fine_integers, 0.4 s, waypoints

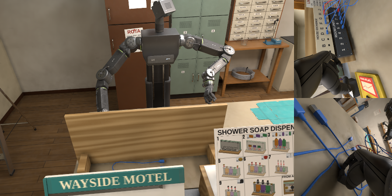R 492 -307 0, 31 15 -94, -42 91 1, 0, tips 14 34 91, 16 45 91, 6 37 54, -8 33 50, -18 33 45. L 468 305 186, 56 47 -68, -64 77 0, 16, tips 14 -20 90, 14 -59 92, 5 -37 62, -9 -34 55, -18 -33 49. Base. Camera 1642 -183 1019, -84 4 -54, 7 100 -4
49244,-30712,-25,-6060,27342,1157,0,1448,3382,9061,1580,4468,9124,563,3671,5406,-804,3319,4961,-1774,3277,4482,46849,30544,18559,-8012,22089,3483,1571,1422,-1976,9048,1428,-5944,9153,539,-3669,6249,-864,-3404,5532,-1824,-3342,4931,0,0,0

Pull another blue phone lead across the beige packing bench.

47864,-31230,4516,-5258,27502,1316,0,1647,4783,8166,1830,3169,8328,563,3789,5175,-802,3464,4744,-1760,3324,4364,46854,30541,18562,-8012,22088,3482,1578,1425,-1959,9049,1429,-5950,9150,540,-3670,6258,-878,-3419,5452,-1801,-3347,4894,14,3,4
